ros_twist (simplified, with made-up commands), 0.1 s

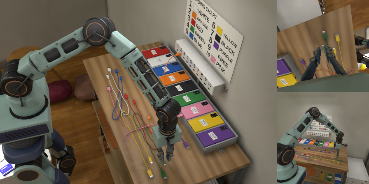R 515 -283 57, 1 -3 -100, -100 -4 -1, 19. Base. Camera 240 -873 1087, 19 68 -71, 96 -28 -1

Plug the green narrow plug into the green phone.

twist: {linear: {x: -0.001, y: 0.025, z: -0.082}, angular: {x: -0.07, y: 0.01, z: 0.11}}
gripper: {position: 0.019}
cmd_vel: {linear: {x: 0.000, y: 0.000}, angular: {z: 0.00}}
